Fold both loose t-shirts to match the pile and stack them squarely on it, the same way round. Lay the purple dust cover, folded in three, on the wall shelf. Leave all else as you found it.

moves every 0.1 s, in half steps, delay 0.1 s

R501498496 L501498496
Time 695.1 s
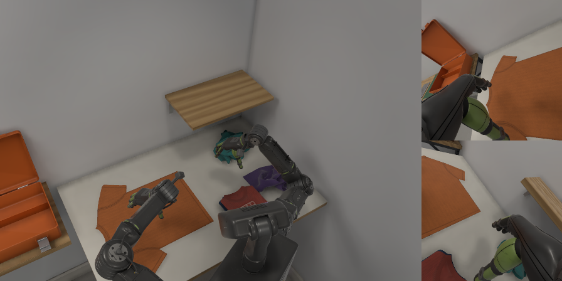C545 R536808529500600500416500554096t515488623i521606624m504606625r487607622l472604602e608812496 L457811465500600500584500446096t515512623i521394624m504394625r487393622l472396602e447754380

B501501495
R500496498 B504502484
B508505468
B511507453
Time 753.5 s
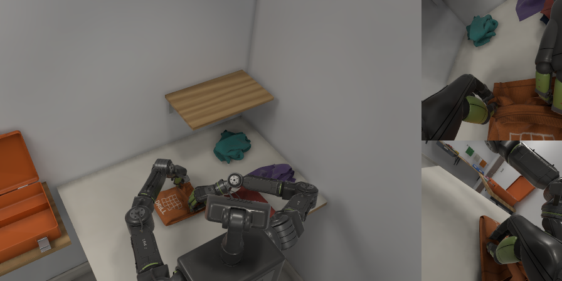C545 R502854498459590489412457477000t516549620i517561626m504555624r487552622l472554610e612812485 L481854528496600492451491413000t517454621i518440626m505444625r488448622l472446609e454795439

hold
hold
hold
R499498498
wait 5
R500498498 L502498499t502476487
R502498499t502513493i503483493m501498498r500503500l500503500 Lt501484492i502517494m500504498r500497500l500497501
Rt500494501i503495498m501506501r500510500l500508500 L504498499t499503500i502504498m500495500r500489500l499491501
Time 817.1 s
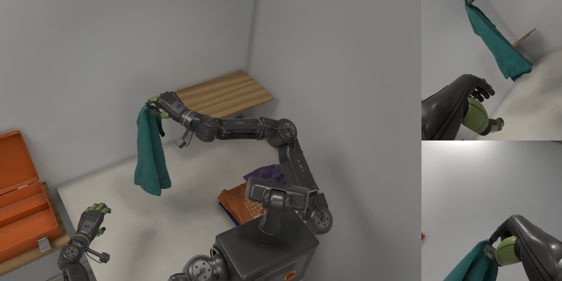C545 R462715501427550547458413527000t519541623i516556625m506545563r490543556l478542551e576737496 L420807448514577563484564425050t515486625i521421625m504420625r487421622l473418609e446790337

hold
hold
hold
hold
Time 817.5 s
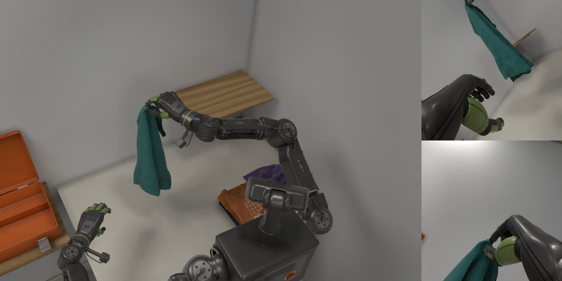C545 R462715501427550547458413527000t519541623i516556625m506545563r490543556l478542551e576737496 L420807448514577563484564425050t515486625i521421625m504420625r487421622l473418609e446790337

hold
hold
hold
hold
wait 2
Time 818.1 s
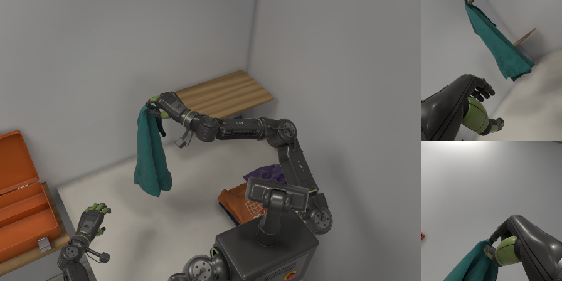C545 R462715501427550547458413527000t519541623i516556625m506545563r490543556l478542551e576737496 L420807448514577563484564425050t515486625i521421625m504420625r487421622l473418609e446790337

hold
hold
hold
hold
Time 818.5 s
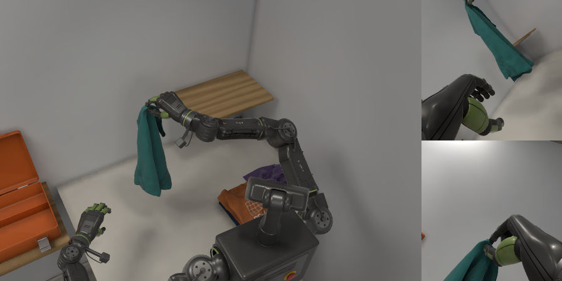C545 R462715501427550547458413527000t519541623i516556625m506545563r490543556l478542551e576737496 L420807448514577563484564425050t515486625i521421625m504420625r487421622l473418609e446790337

hold
hold
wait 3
R508506500500494498500 L501488502497498493500t500510500i500490500m500490500r500489500l500490499
R516514504500486498500 L501476506495494487500
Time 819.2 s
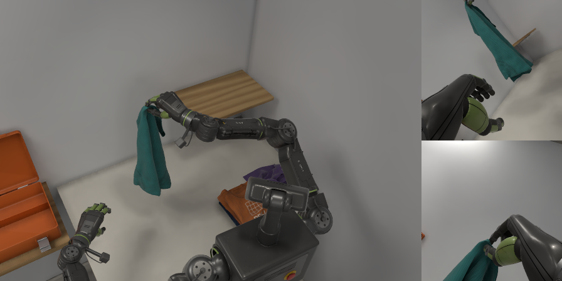C545 R462715501427550547458413527000t519541623i516556625m506545563r490543556l478542551e576737496 L420807448514577563484564425050t515486625i521421625m504420625r487421622l473418609e446790337

R523524507499480498500 L499464512494490482500m500492500
R529530509499474498500 L500456518493488478500
R529532509499472498500 L501454521491486475500
R527532508499472498500 L501452521490486473500
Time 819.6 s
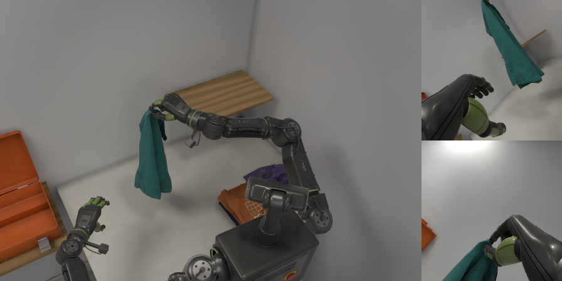C545 R466721502421551534453414520000t519541623i516556625m506545563r490543556l478542551e586744504 L420800451521577560499562421070t515495625i521411625m504411625r487410622l472408608e443787340

R525532506499472498500e542522522 L504454519490486473500
R525530506499472498500 L503454521492486473500
R525528506499470498500 L505452522492488473500
R525526506499472498500 L505456522490490473500
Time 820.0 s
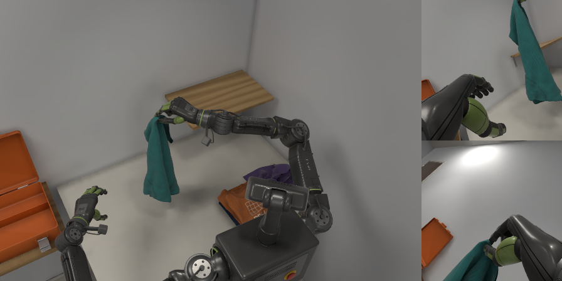C545 R470728503417553519449415511000t519541623i516556625m506545563r490543556l478542551e593748508 L420791455529576557517555418070t515496625i521411625m504411625r487410622l472408608e441784343

R521520505500478498500 L508464520491494477500
R516514502500482498500 L507472516493498484500
R509518496499482496500 L506474512495500487500
R514512503499486498500 L507474514495500485500
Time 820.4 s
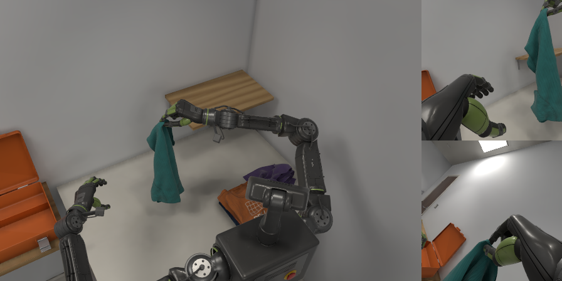C545 R474733503416554502446416501000t519541623i516556625m506545563r490543556l478542551e601740504 L421783460540574554530545416070t515496625i521411625m504411625r487410622l472408608e437782349

R522508511500484500500 L512468521492498480500
R528518511500476498500 L516460530490498473500
R528524511499470496500 L519458535490500471500
R524526510499470494500 L520456537490500471500
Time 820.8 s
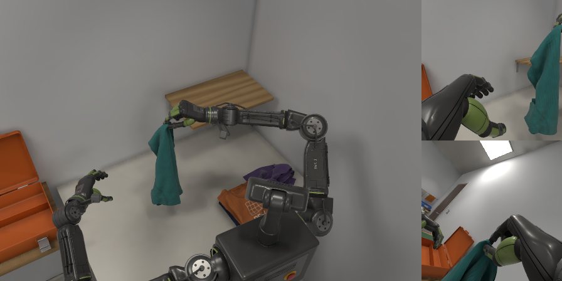C545 R478736504417555490446416493000t519540623i516556625m506545563r490543556l478542551e602727495 L423776464553569550538533414070t515496625i521411625m504411625r487410622l472408608e434780357

R521522507499470496500e481512510 L522456538488500471500
R520520503499472496500e483524521 L522458536490498473500
R516514502501478496500e485524519 L520466529493498478500
R514508501500484498500 L518474521493500484500
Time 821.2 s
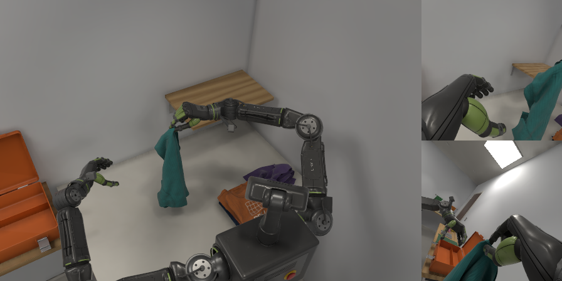C545 R481741505422557475446418483000t519540623i516556625m506545563r490543556l478542551e599730497 L427768472565561545543520412070t515496625i521411625m504411625r487410622l472408608e431777365

R508504500500490500500t498515494 L510486509
L506494501500500498500
hold
hold
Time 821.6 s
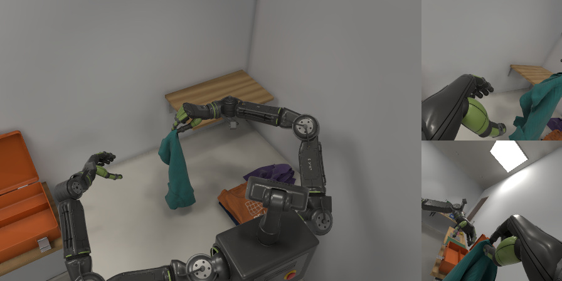C545 R482743506425558469447418478000t519540623i516556625m506545562r490543556l478542551e598732498 L429765475569557544544514411070t515496625i521411625m504411625r487410622l472408608e430776369

hold
hold
hold
hold
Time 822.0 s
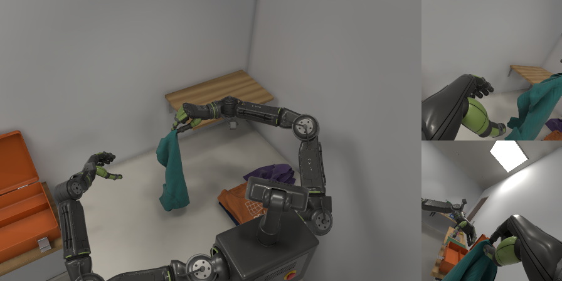C545 R482743505425558469447418478000t519540623i516556625m506545562r490543556l478542551e598732498 L429765475569557544544514411070t515496625i521411625m504411625r487410622l472408608e430776369

hold
hold
hold
hold
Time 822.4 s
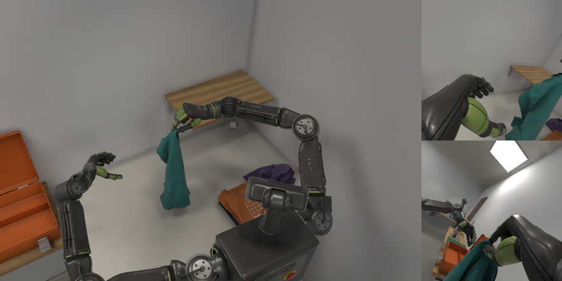C545 R482743506424558469447418478000t519540623i516556625m506545562r490543556l478542551e598732498 L429765475569557544544514411070t515496625i521411625m504411625r487410622l472408608e430776369

hold
hold
hold
hold
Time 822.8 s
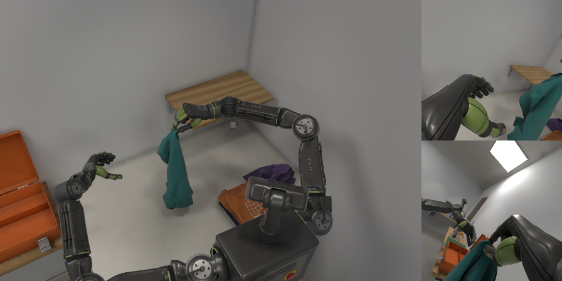C545 R482743506424558469447418478000t519540623i516556625m506545562r490543556l478542551e598732498 L429765475569557544544514411070t515496625i521411625m504411625r487410622l472408608e430776369

hold
hold
hold
hold
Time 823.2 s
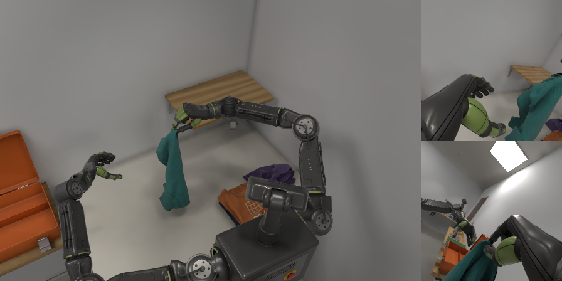C545 R482743506424558469447418478000t519540623i516556625m506545562r490543556l478542551e598732498 L429765475569557544544514411070t515496625i521411625m504411625r487410622l472408608e430776369

hold
hold
hold
hold
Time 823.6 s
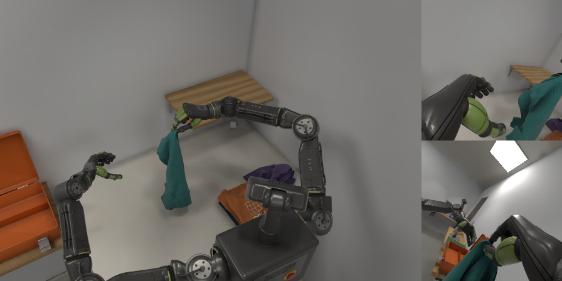C545 R482743506424558469447418478000t519540623i516556625m506545562r490543556l478542551e598732498 L429765475569557544544514411070t515496625i521411625m504411625r487410622l472408608e430776369

hold
hold
hold
hold
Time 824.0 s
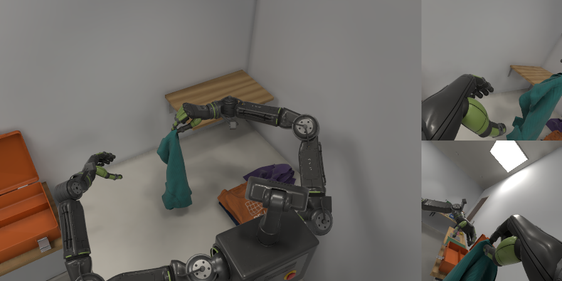C545 R482743506424558469447418478000t519540623i516556625m506545562r490543556l478542551e598732498 L429765475569557544544514411070t515496625i521411625m504411625r487410622l472408608e430776369

hold
hold
hold
hold
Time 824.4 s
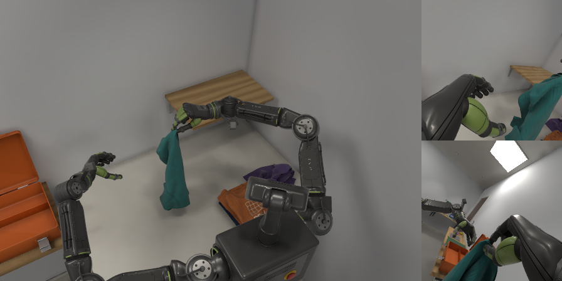C545 R482743506424558469447418478000t519540623i516556625m506545562r490543556l478542551e598732498 L429765475569557544544514411070t515496625i521411625m504411625r487410622l472408608e430776369

hold
hold
hold
hold
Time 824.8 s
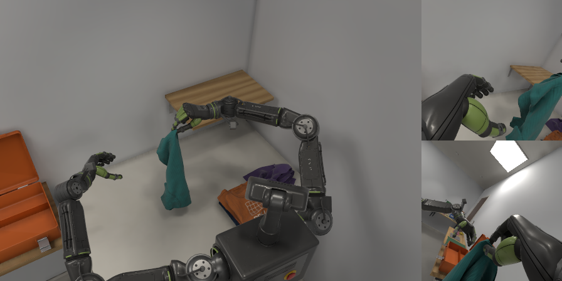C545 R482743506424558469447418478000t519540623i516556625m506545562r490543556l478542551e598732498 L429765475569557544544514411070t515496625i521411625m504411625r487410622l472408608e430776369

hold
hold
hold
hold
hold
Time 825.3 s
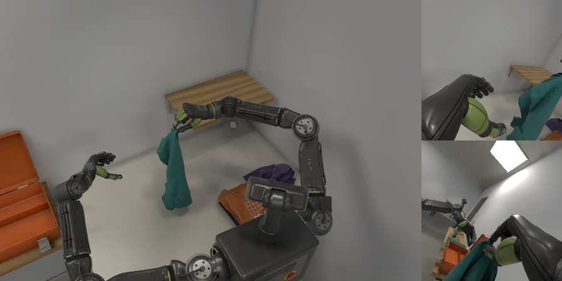C545 R482743506424558469447418478000t519540623i516556625m506545562r490543556l478542551e598732498 L429765475569557544544514411070t515496625i521411625m504411625r487410622l472408608e430776369

hold
hold
hold
hold
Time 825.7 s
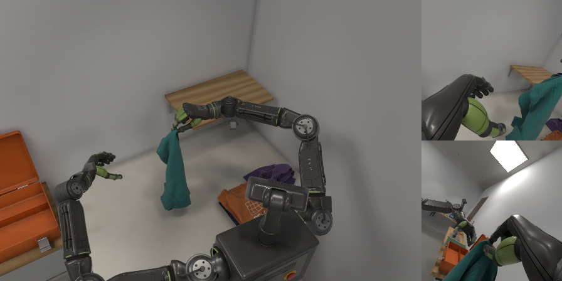C545 R482743506424558469447418478000t519540623i516556625m506545562r490543556l478542551e598732498 L429765475569557544544514411070t515496625i521411625m504411625r487410622l472408608e430776369

hold
hold
hold
hold
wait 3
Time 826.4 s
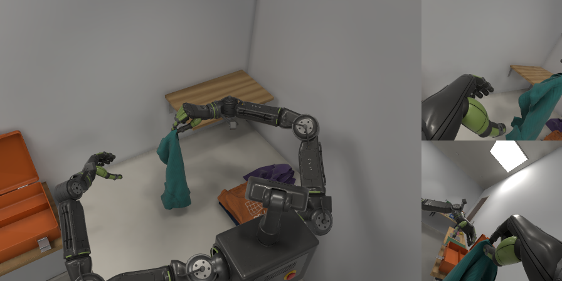C545 R482743506424558469447418478000t519540623i516556625m506545562r490543556l478542551e598732498 L429765475569557544544514411070t515496625i521411625m504411625r487410622l472408608e430776369

hold
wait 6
L517496508500498498500t500496500i500506500m500505500r500505500l500507501
L532494520499498498500e501490504
L550492534499498496500t500496500i500506500m500505500r500505500l500506500
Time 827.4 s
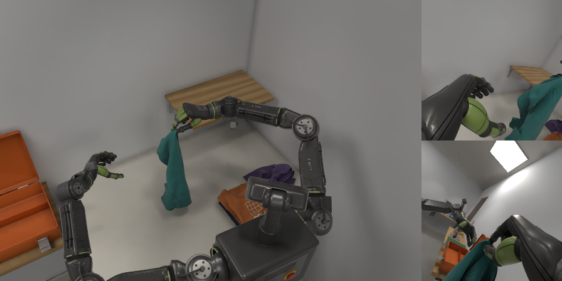C545 R482743505424558469447418478000t519540623i516556625m506545562r490543556l478542551e598732498 L431765476570556544545513412066t515494625i521414625m504413625r487412622l473412609e430776369

L562488543499498494500t500496500i500504500m500505500r500505500l500503500
R504496499 L567490546499498494500t500496500i500503500m500504500r500505500
L567490546499496494500t500496500
L566490544500496492500t500499500
